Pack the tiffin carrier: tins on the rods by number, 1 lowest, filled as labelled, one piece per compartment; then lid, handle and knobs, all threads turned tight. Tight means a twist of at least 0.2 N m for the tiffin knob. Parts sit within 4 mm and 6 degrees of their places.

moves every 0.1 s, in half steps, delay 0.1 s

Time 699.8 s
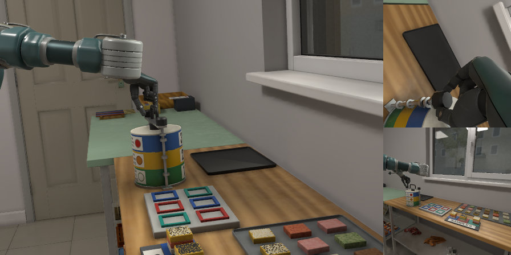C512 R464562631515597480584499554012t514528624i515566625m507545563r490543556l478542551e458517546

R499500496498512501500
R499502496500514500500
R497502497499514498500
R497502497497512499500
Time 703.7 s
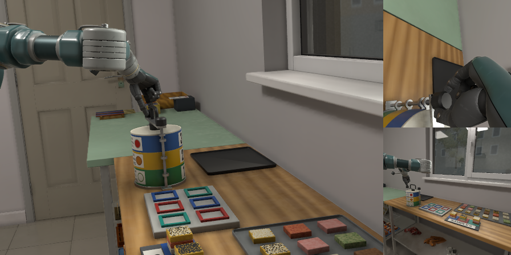C512 R464561630525597493533499594014t515526625i515566626m506544574r490540566l479539560e451510528

Rt503528489i504474488r500500497l501500497
Rt503530488i504472488m500500497
Rt503531488i505472488m500500497r500500497l501501497
Rm500500497r500500497
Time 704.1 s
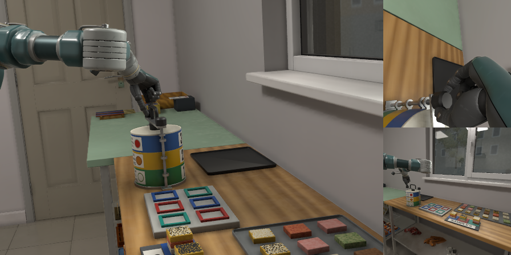C512 R465561630525597492533499594012t516527624i519565625m507544571r490540563l479539557e451510528

Ri501471488m500500497l500500498
Rm500500497r500500497l500500498
hold
R496498499500504500500m500500497r500501497l500501498
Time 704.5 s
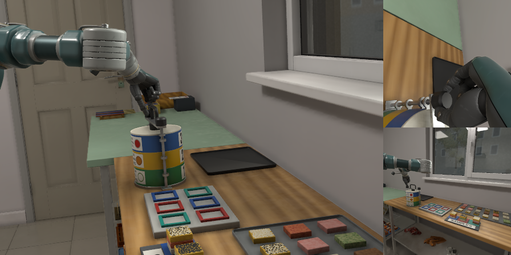C512 R464561630525597492533499594012t516528624i517565625m507544567r490540560l479539554e451510528

R496500499500512500500
R497502499500520500500m500500497l500501498
R497504497498526501500
R499504496498530501500t505530488m500501498r500501499l500501499
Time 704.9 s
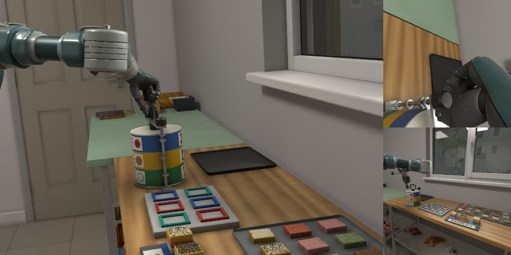C512 R464561630524597491542498591012t514528624i517565625m507544564r490541557l479541552e452511529

R499504496498530501500
R499504496498530501500
R501504496498530501500t509530488r499501499
R501504496498524501500
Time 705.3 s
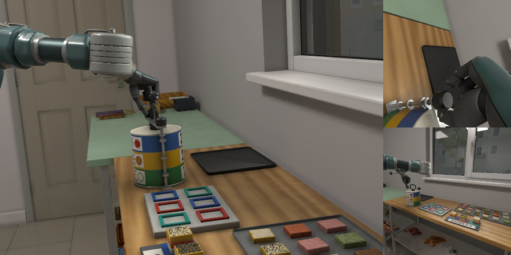C512 R464562630521597486560498580012t510528624i518565625m507545562r490542557l478541551e454513534

R501504496497518499500t512531488r499501499
R500504494496514499500
R500504494496512501500
R499504496496512501500
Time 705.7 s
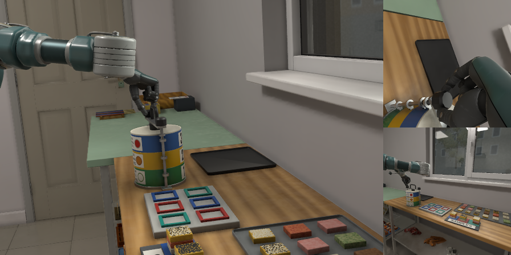C512 R464562630520597484569498573012t512528624i519565625m507545562r489542556l478541551e455515538

R499502496498512501500
R498502494498512501500t513531488r500501500
R498504494498512501500
R499502496496512501500
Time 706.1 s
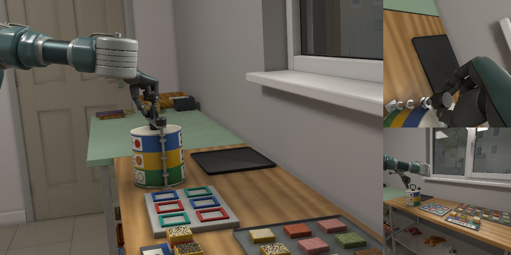C512 R464561630518597483574498568012t513528624i519565625m507545562r490543556l478541551e456516539

R499502496496514501500
R498504494498514501500
R498502494498512501500t513532487
R499502496498512501500
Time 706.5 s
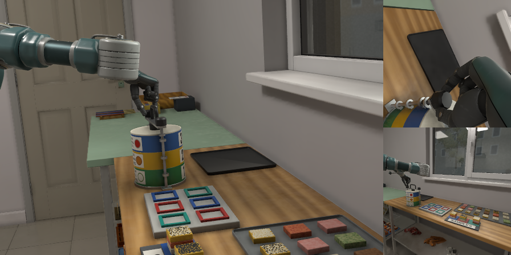C512 R464561630516597482579498562012t513528624i519565625m507545562r490543556l478541551e457517542

R497498499500498500500
hold
hold
hold
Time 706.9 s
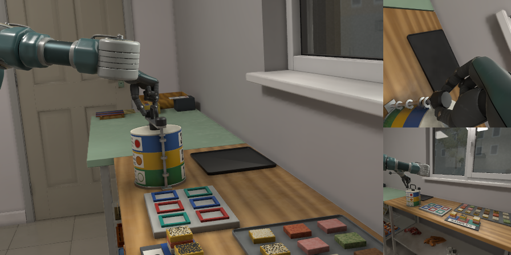C512 R465561630517597482578498563013t515528624i519565625m507545562r490543556l478541551e457517542

R496500499
Rt510524492i501476491
R496498499t504509498i500492498
Rt500499500i500501500
R496498499t500499500i500501500
R496496499t501498500i500502500
Rt501498500i500501500
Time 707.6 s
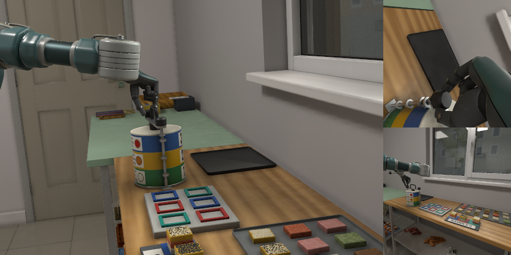C512 R464561630516597481578499562016t514526624i519568625m507545562r490543556l478541551e457517542

Rt501496500i500503500
Ri500503500
hold
R498496501t500496500i499503500m500499505r500500503l500499503
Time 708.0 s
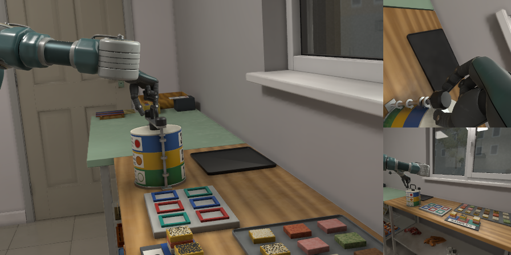C512 R464561630516597481578499562021t515522624i519571626m507545562r490543556l478541551e457517542

R498480501t500493500i498507500m500498507r500498506
R497460499t500496500i497503500m500498508r500499504l501497504
R496432499t500493500i497507500m500500506r500498506l501499504
R496410499t500492500i498508500m500501505
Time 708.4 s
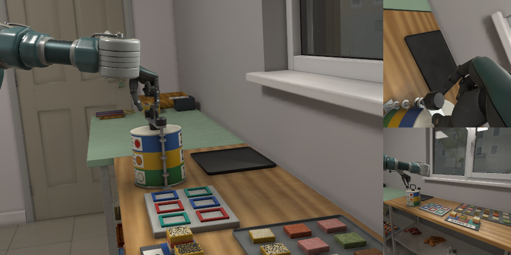C512 R464556630516597481578499562028t515517624i517576626m507543570r490542561l478539555e457516543

R496398501r500498503l500501503
R496402499r500500502l500500502
R497424499
R497450499r500500501
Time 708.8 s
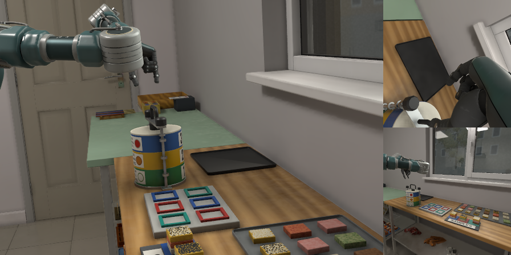C512 R464535629516597482578499562040t515509624i515584626m507544574r490540565l478539558e458511546

R496476499l501500501
hold
R496498501
hold
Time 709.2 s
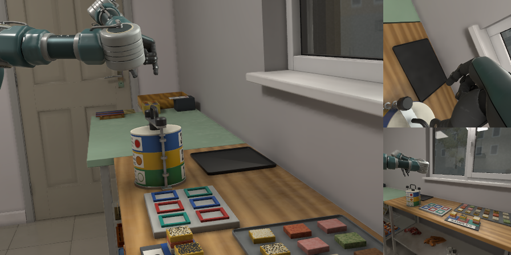C512 R464531629516597482578499562040t515509624i515584626m507544574r490540566l479539559e459510547

hold
hold
hold
hold
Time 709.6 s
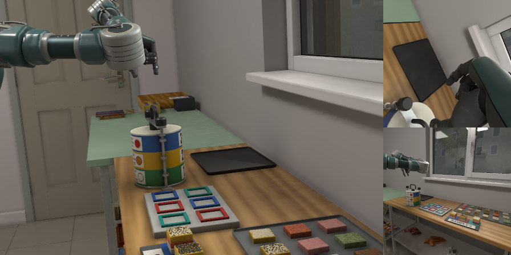C512 R464531630516597481578499562040t515509624i515584626m507544574r490540566l479539559e459510548

hold
hold
hold
hold
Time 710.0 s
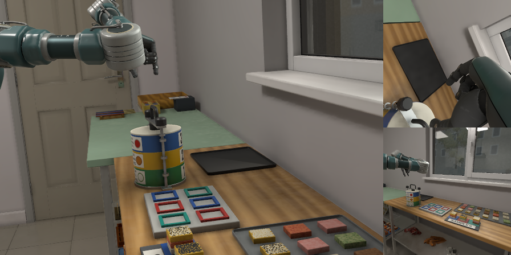C512 R464531630516597482578499562040t515509624i515584626m507544574r490540566l479539559e459510548

done
